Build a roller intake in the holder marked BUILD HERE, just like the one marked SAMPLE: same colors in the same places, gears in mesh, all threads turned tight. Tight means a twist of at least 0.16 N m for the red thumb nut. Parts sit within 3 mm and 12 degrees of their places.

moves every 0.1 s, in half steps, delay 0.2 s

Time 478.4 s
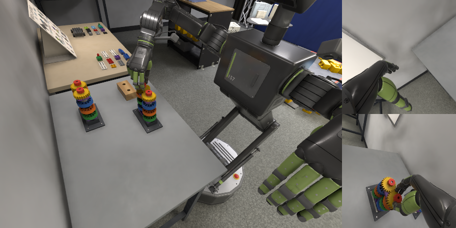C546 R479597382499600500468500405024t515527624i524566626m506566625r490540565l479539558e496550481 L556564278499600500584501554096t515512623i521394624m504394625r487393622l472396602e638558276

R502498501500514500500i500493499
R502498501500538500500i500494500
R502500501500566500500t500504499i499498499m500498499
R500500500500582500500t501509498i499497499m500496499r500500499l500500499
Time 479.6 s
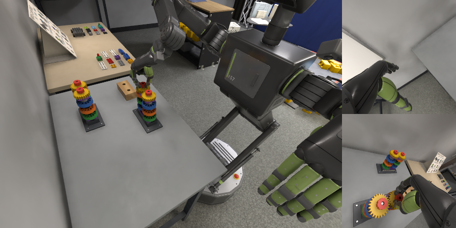C546 R478597382500600500404500529013t515532624i523556625m506564625r490540561l479540555e494532452 L556564278499600500584501554096t515512623i521394624m504394625r487393622l472396602e638558276

R500498504500606500500r500501497l500501498e510496426
R500498504500606500500
R500498504499606502500
R501500506497606501500t500512497r500501499l500501499e494520468
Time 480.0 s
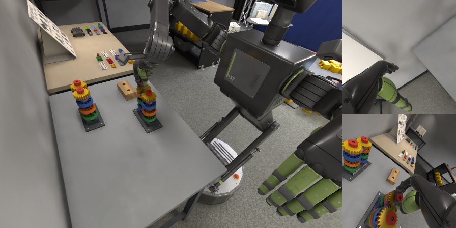C546 R478597382500600501456499590013t515531624i523556625m506564626r490541558l479540552e496530434 L555564278499600500584501554096t515512623i521394624m504394625r487393622l472396602e638558276

R500500507498606499500
R501498506498582499500
R501498503500540500500r499501499
R501498503
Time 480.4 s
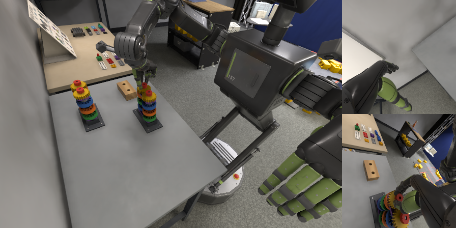C546 R478597383500600501532499595013t514532624i523556625m506564626r490542557l478541551e495534427 L556564278499600500584501554096t515512623i521394624m504394625r487393622l472396602e638558276

hold
hold
R501498503500496500500t501506498i500499499m500495498
R501498503500486500500t499500500i500499500m500499500
